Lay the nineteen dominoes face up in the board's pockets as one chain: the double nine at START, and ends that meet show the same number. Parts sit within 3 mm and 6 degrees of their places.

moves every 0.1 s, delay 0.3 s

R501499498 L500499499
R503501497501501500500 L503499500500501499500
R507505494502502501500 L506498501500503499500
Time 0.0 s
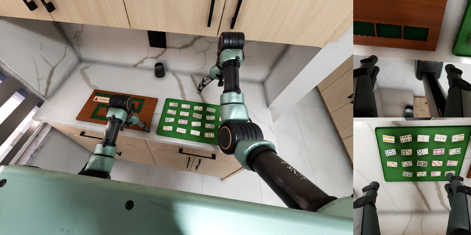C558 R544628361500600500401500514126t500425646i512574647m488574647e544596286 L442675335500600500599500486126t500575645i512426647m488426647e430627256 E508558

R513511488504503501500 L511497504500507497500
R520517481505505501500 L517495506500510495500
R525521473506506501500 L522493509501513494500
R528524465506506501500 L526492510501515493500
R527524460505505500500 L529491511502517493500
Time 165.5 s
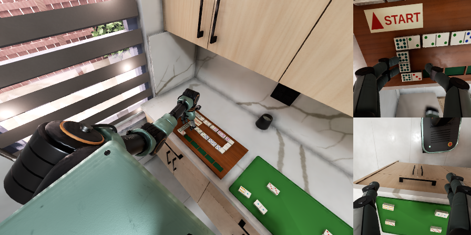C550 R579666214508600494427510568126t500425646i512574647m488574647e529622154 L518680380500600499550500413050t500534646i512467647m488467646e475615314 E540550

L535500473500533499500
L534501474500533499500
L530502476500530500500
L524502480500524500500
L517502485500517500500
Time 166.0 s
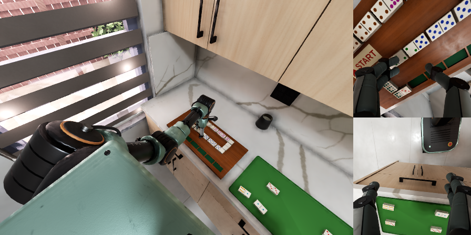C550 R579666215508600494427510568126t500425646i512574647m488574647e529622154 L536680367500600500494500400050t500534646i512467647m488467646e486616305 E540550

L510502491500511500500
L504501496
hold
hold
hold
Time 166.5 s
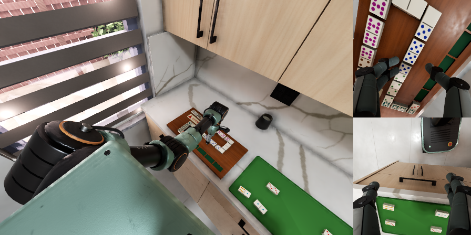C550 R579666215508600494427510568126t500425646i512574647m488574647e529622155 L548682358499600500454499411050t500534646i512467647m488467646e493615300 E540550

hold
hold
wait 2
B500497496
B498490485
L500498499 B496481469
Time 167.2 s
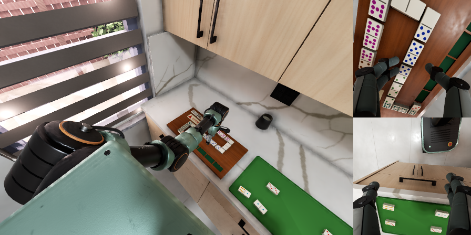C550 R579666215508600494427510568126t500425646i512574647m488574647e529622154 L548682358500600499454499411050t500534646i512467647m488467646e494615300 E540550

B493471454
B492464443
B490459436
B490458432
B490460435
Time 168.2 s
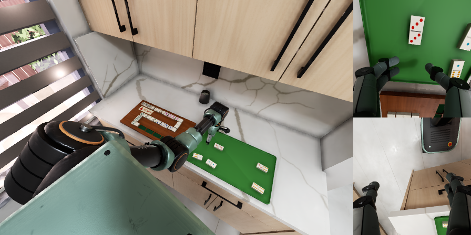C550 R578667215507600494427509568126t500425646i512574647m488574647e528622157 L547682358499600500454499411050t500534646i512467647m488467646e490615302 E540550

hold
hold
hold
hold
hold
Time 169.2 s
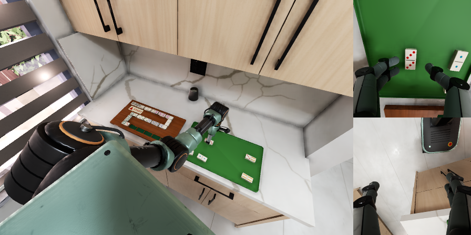C550 R579667215507600494427510568126t500425646i512574647m488574647e529622155 L548682358500600500454500411050t500534646i512467647m488467646e493615301 E540550

L501513501
L500515500t500495500i500505500m500505500
L499514500t500495500i500505500m500505500
L499510500t500495500i500505500m500505500
L499505500t500495500i500505500m500505500
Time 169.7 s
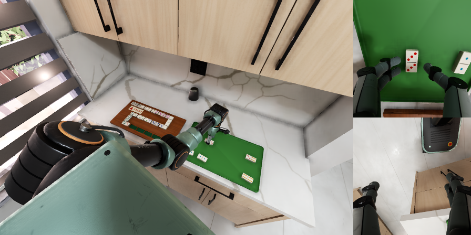C550 R579666215508600494427510568126t500425646i512574647m488574647e529622154 L548686358500600500454500411043t500531646i512471647m488471647e494614301 E540550

L499501500t500495500i500505500m500505500
L499500499t500495500i500505500m500505500
Lt500495500i500505500m500505500
L499498499t500495500i500505500m500505500
L499491499t500499500i500501500m500501500
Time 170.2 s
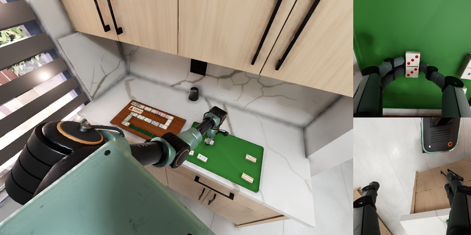C550 R579666215508600494427510568126t500425646i512574647m488574647e529622154 L548690358500600500454500411029t500524646i512478647m488478646e495613302 E540550

L498484499t500496498i500503499m500502499
L495481500t500492497i500505498m500504498
L489481501t500491497i500506498m500506498
L480485504i500506498
L472490505
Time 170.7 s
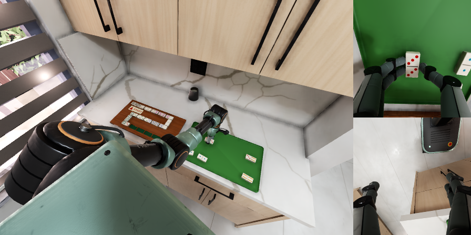C550 R579666214508600494427510568126t500425646i512574647m488574647e529622154 L548686358500600500454500411024t500521646i512480647m488480647e494614301 E540550

L463494508
L456497509
L450499510
L447499511
L447499511
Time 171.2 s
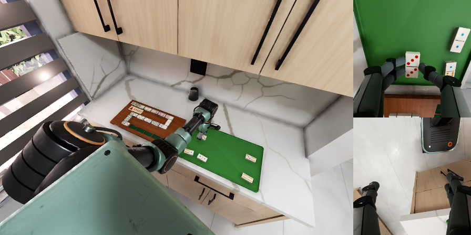C550 R579666215508600494427510568126t500425646i512574647m488574647e529622154 L534680362500600500454500411023t500520645i512480647m488480646e484620300 E540550

L447499510
L449499510
L449499511
L448500511
L448500510
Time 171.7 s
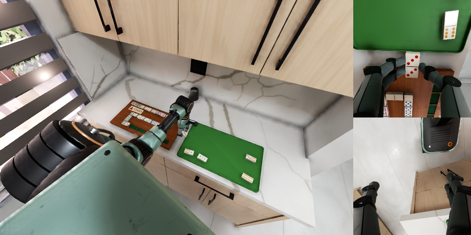C550 R579666215508600494427510568126t500425646i512574647m488574647e530622154 L505680368500600500454500411023t500520645i512480647m488480646e461624303 E540550

L448499510
L448499510
L448499510500499500500
L448499510
L449499510
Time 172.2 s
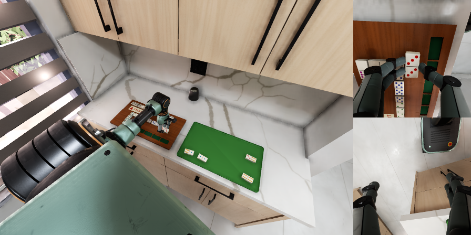C550 R579666215508600494427510568126t500425646i512574647m488574647e530622154 L477680374500600500454500411023t500520645i512480647m488480646e436619307 E540550

L448499510
L448500510
L449501510
L455502508
L463504507
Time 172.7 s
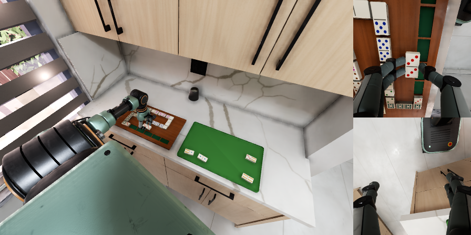C550 R579666215508600494427510568126t500425646i512574647m488574647e530623154 L449681380500600500455500411023t500520645i512480647m488480646e416606310 E540550

L474504504
L484503502
L493501500
hold
hold
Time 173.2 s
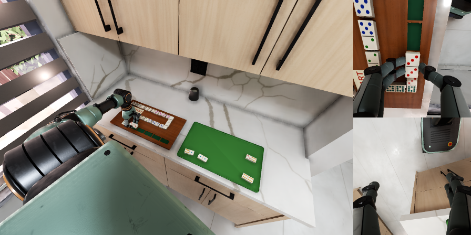C550 R579666215508600494427510568126t500425646i512574647m488574647e530623154 L428683385500600500455500411023t500520645i512480647m488480646e409598312 E540550

hold
hold
L502499498
hold
hold
hold
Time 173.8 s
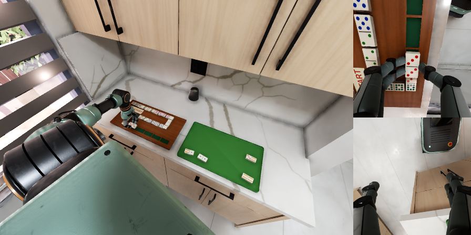C550 R579666215508599494427510568126t500425646i512574647m488574647e530623154 L427683385500600500455500411023t500520645i512480647m488480646e409598312 E540550

L500502499
L500505499
L500506499
L500505499
L500503499
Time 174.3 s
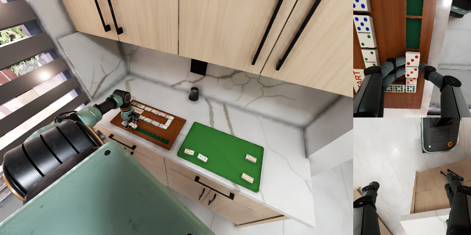C550 R579666215508600494427510568126t500425646i512574647m488574647e530623155 L428685385500600500455500411023t500520645i512480647m488480646e409598312 E540550

L501501499
hold
L500499499
hold
hold
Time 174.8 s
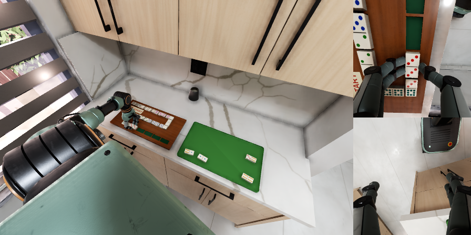C550 R579666215508599494427510568126t500425646i512574647m488574647e530623154 L428687385500600500455500411023t500520645i512480647m488480646e411600312 E540550

hold
hold
L499499499
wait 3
L500498499t500496499i500503499m500503499
Lt500501500i500501500m500501500
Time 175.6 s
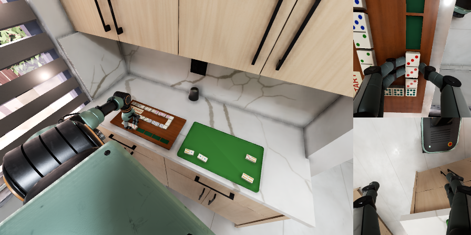C550 R579666215508600494427510568126t500425646i512574647m488574647e530623155 L427687385500600500455500411023t500520645i512480647m488480646e411601312 E540550

Lt500502500i500499500m500498500
L500496498t500503500i500497500m500497500
L500490498t500503500i500496500m500496500
L501484498500499500500t500507500i500492500m500492500
L504485498500497500500t500510500i500489500m500490500
L508488497500493500500t500509500m500491500
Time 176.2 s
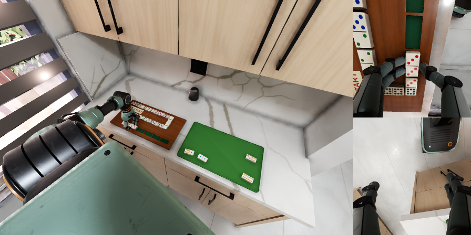C550 R579666215508599494427510568126t500425646i512574647m488574647e530623154 L427686385500600500455500411028t500523646i512478647m488478646e411600312 E540550

L514492494500488500500
L520495493500482500500
L527498491500476500500
L531500489500472500500
L531502489500472500500
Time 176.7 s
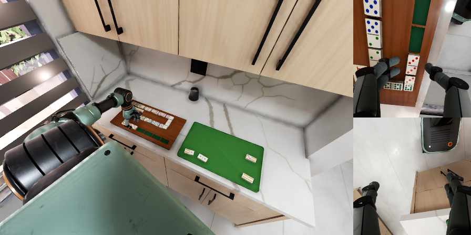C550 R579666215508599494427510568126t500425646i512574647m488574647e530623154 L432681383500600500468500405049t500534646i512467647m488468647e408597312 E540550

L527502491500476500500
L519501494500482500500
L512501495500489500500
L506500497500495500500
hold
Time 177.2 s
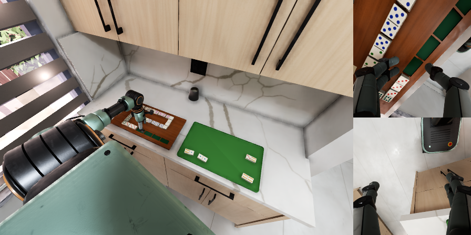C550 R579666215508600494427510568126t500425646i512574647m488574647e530623155 L447681379500600500515500401050t500534646i512467647m488467647e412603310 E540550

hold
hold
hold
B500498494
B501494484
B503490472
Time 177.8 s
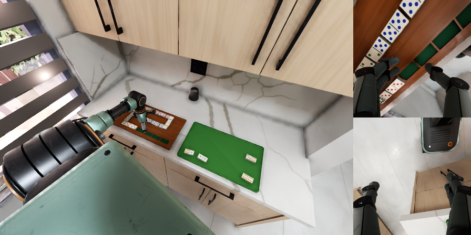C550 R579666215508600494427510568126t500425646i512574647m488574647e530623154 L449682378500600500522500402050t500534646i512467647m488467647e414605310 E540550

B503486462
B504482452
B504479443
B505477435
B505475429
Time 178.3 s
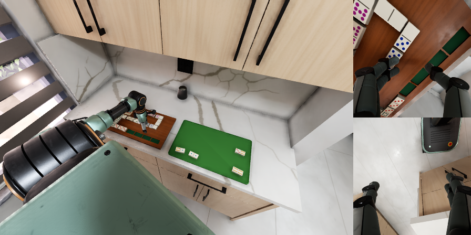C550 R580666214508599493427510568126t500425646i512574647m488574647e531622155 L449682378500600500522500402050t500534646i512467647m488467647e412605308 E540550

B505473425
B505472424
B505472422
B505473424
B504474428
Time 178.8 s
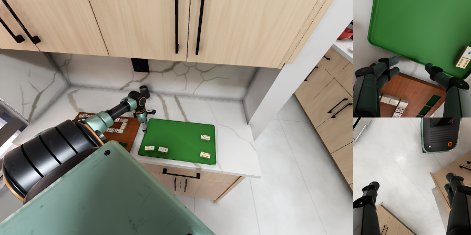C550 R579666214508599494427510568126t500425646i512574647m488574647e531622156 L449682378500600499522499402050t500534646i512467647m488467647e410605307 E540550

B504475432
B504478437
B504481446
B504483453
B503488465
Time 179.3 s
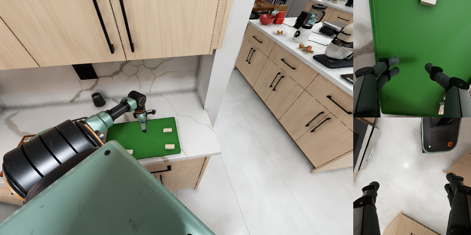C550 R579666215507600494427510568126t500425646i512574647m488574647e529622156 L448682378500600500522500402050t500534646i512467647m488467647e410605308 E540550

B502491474
L498500499 B501495485
hold
hold
hold
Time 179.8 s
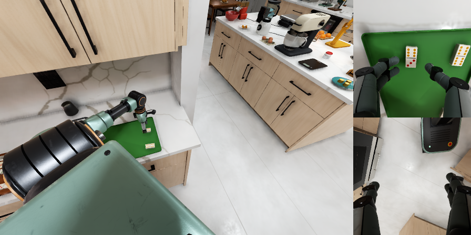C550 R579667215507600494427510568126t500425646i512574647m488574647e529622155 L448682378499600500522500402050t500534646i512467647m488467647e412605309 E540550

hold
hold
hold
L501506499t500495500i500505500m500505500
L500513501
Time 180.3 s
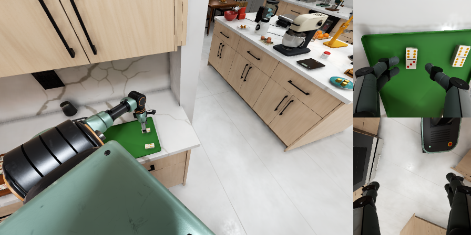C550 R579666215508599494427510568126t500425646i512574647m488574647e530623154 L449682378500600500522500402050t500534646i512467647m488467647e414605309 E540550

L500515501t500494500i500505500m500505500
L500514500t500494500i500506500m500505500
L500510499t500494500i500505500m500505500
L500505498t500494500i500506500m500505500
L500501498t500494500i500506500m500505500
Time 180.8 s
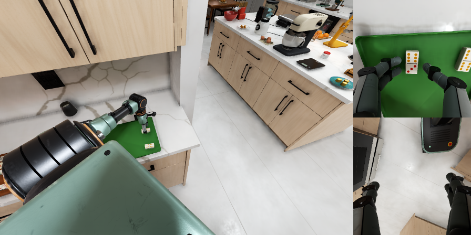C550 R579666215508600494427510568126t500425646i512574647m488574647e530623154 L449688379500600499522499402040t500529646i512472647m488472647e417608309 E540550

L500500499t500494500i500506500m500505500
Lt500494500i500506500m500505500
L500497499t500499500i500501500m500505500
L500491499t500497499i500502499m500501500
L500484499t500494497i500505498m500503498
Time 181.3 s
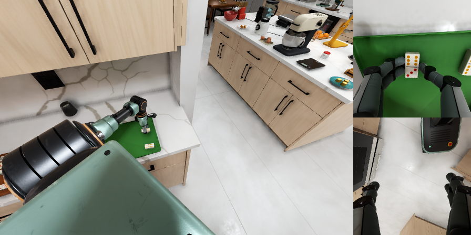C550 R579666215508600494427510568126t500425646i512574647m488574647e530623155 L449690379500600500522500402025t500521646i512479647m488479647e419610309 E540550

L498480498500502500500t500490496i500507497m500505498
L496479497500503500500i500507498
L493484496500505500500
L490490495500508500500
L487495494500511500500m500506498
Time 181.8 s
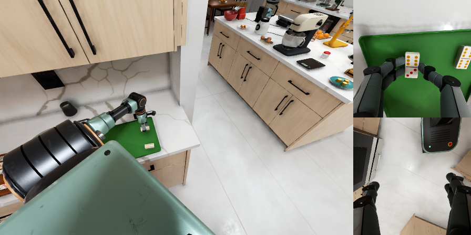C550 R579666215508599494427510568126t500425646i512574647m488574647e530623154 L448684379500600500520500402023t500519645i512480647m488479646e416607309 E540550

L485496494500513500500
L483497493500515500500
L482498493500515499500
L484499493500513499500
L487499494500511500500
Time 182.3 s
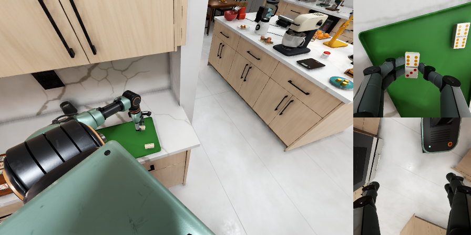C550 R579666215508600494427510568126t500425646i512574647m488574647e530623154 L441680377499600500501500400023t500519645i512480647m488479646e407599309 E540550

L491499496500508500500
L494498497500505500500
hold
hold
L500499499
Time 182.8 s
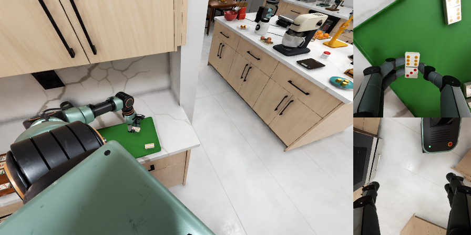C550 R579666215508599494427510568126t500425646i512574647m488574647e530623155 L434680374500600500480500402023t500519645i512480647m488479646e401591309 E540550

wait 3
B498502503
B491508512
B482515526
B472522539
B463529551
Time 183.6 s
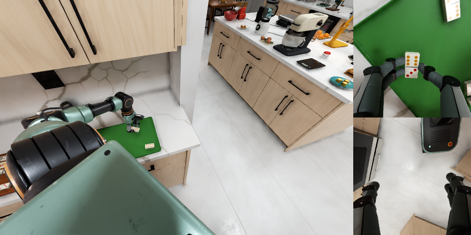C550 R579666215508600494427510568126t500425646i512574647m488574647e529623154 L433680374500600500479500402023t500519645i512480647m488479646e400590309 E540550

B458534558
B454537564
B450539569
B450538569
B452537567
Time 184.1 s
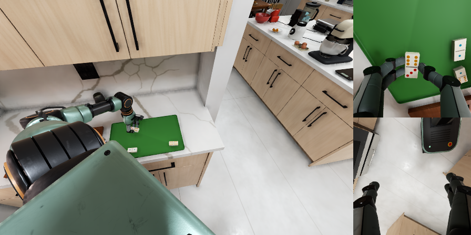C550 R579666214508600494427510568126t500425646i512574647m488574647e529622153 L433680373500600500479500402023t500519645i512480647m488479646e399590308 E540550

B456535563
B462530554
B469524544
B478518531
B488511518
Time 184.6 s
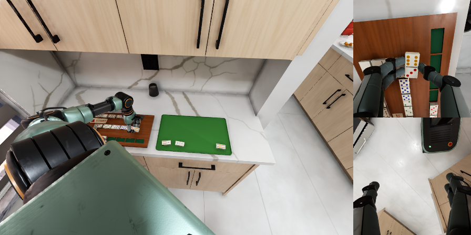C550 R580666214508599494427510568126t500425646i512574647m488574647e531622154 L434680374500600500479500402023t500519645i512480647m488479646e401590309 E540550

hold
hold
hold
hold
hold
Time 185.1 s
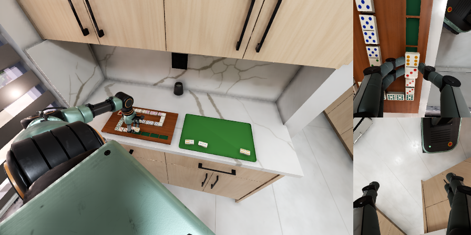C550 R581666215508599494427510568126t500425646i512574647m488574647e533623154 L435680374501600500479500402023t500519645i512480647m488479646e402590310 E540550

hold
Lt500493498i500508498
hold
hold
hold
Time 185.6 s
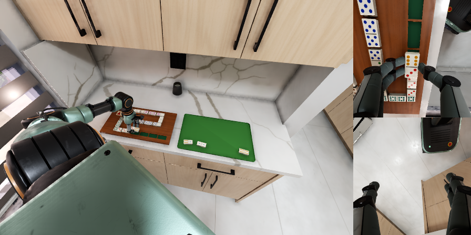C550 R579666215508600494427510568126t500425646i512574647m488574647e530623154 L434680374500600500479500402023t500519645i512480647m488479646e400590309 E540550

L500505498500499500500
L498511497
L498512498
L500510499
L501505498
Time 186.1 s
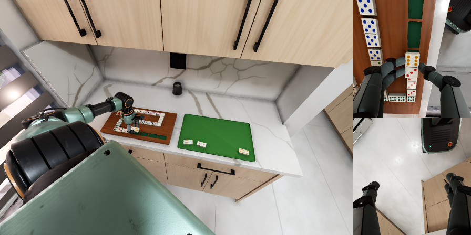C550 R579666215508600494427510568126t500425646i512574647m488574647e530623154 L433681374500600500480500402023t500520646i512480647m488480646e400592309 E540550

hold
hold
hold
L500501499500499500500
L500502499
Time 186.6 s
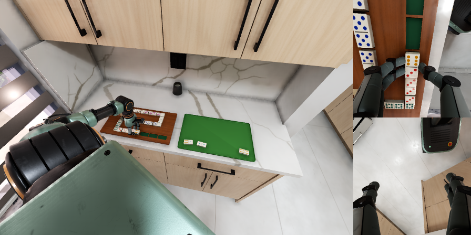C550 R579666215508599494427510568126t500425646i512574647m488574647e530623154 L433686373500600500480500402023t500520646i512480647m488480646e403596307 E540550

L500502499
L500502499
hold
hold
hold
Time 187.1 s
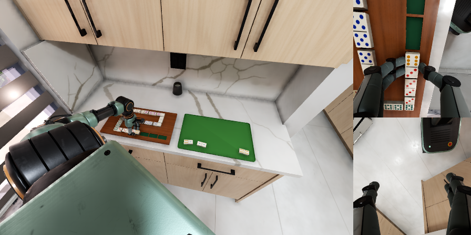C550 R579666215508599494427510568126t500425646i512574647m488574647e530623154 L433687373500600499481500402023t500520646i512480647m488480646e403597307 E540550

hold
L500499499t500496499i500503499m500503499
Lt500499500i500501500m500501500
L500498499t500502500i500498500m500498500
L500497499t500503500i500497500m500497500
L501491499t500504500i500496500m500496500
L501485499t500508500i500493500m500492500
L504485498500499500500t500511500i500490500m500490500
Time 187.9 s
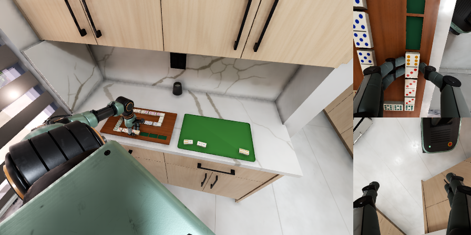C550 R579666215508600494427510568126t500425646i512574647m488574647e530623155 L433687374500600499481500402026t500522646i512479647m488479646e403597307 E540550

L510488498500497500500
L518492497500495500500
L526494497500493500500
L534497496500491500500
L541498495500489500500
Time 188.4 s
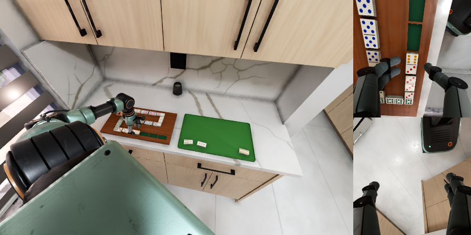C550 R579666215508599494427510568126t500425646i512574647m488574647e530623155 L436681373500600500484500401047t500533646i512469647m488468646e401593308 E540550

L546499494500487500500
L548500494501487500500
L543502495501489500500
L534502496500491500500
L525502496500493500500
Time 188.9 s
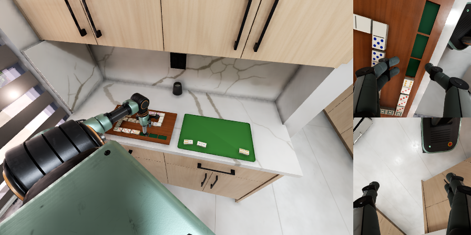C550 R579666215508599494427510568126t500425646i512574647m488574647e530623154 L457680371500600500504500400050t500534646i512467647m488467646e411605307 E540550

L515502497500496500500
L507501498500498500500
hold
L499499499
hold
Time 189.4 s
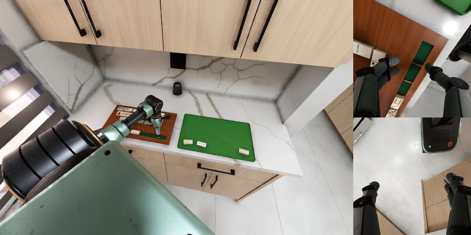C550 R579666215508600494427510568126t500425646i512574647m488574647e529623155 L471682370500600500517500402050t500534646i512467647m488467646e425616305 E540550

hold
hold
L499499499
L498499499
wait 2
L500499499
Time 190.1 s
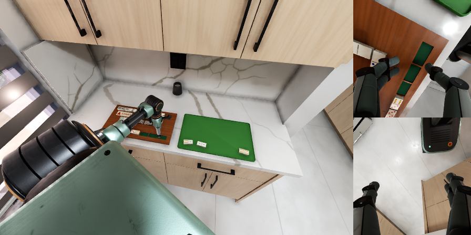C550 R579666215508600494427510568126t500425646i512574647m488574647e530623155 L471682370500600500518500402050t500534646i512467647m488467646e426616305 E540550

hold
B501498497
B505493487
B510484472
B515475457
B518469447
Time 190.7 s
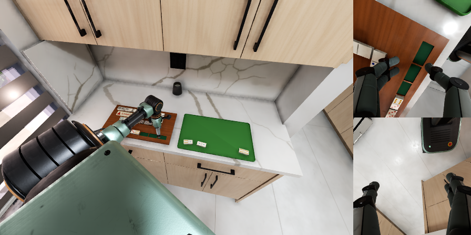C550 R579666215508599494427510568126t500425646i512574647m488574647e530623154 L471682370500600500518500402050t500534646i512467647m488467646e426616305 E540550

B521464438
B523460430
B524458428
B523459429
B522461433
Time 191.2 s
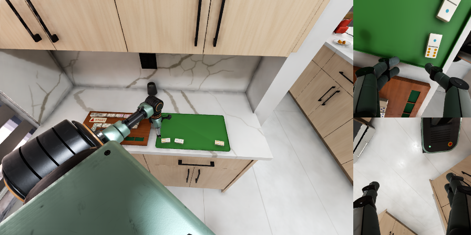C550 R580666214508599494427510568126t500425646i512574647m488574647e531622153 L472682370500600500518500402050t500534646i512467647m488467646e427616304 E540550

B520464438
B517471449
B513478460
B508486475
B504494489
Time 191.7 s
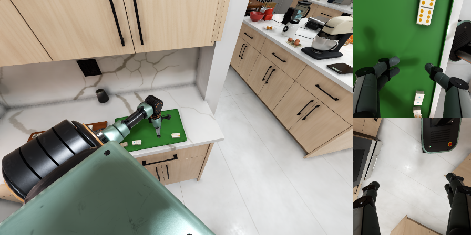C550 R579666214507600494427510568126t500425646i512574647m488574647e529622154 L470682370500600500518500402050t500534646i512467647m488467646e425616304 E540550

hold
hold
hold
hold
hold
